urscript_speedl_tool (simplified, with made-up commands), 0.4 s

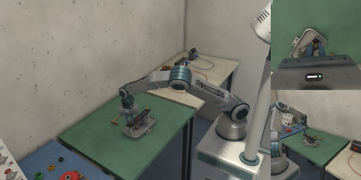R -99 868 1106, 0 100 0, -100 0 -7, 16. Base. Camera 970, -4 50 86, 100 7 0

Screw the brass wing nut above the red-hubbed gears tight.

speedl(in_tool([-0.002, -0.001, -0.002, 0.00, 0.00, 0.00]), a=5)
rq_move(255)
set_base([0.000, 0.000, 0.000])
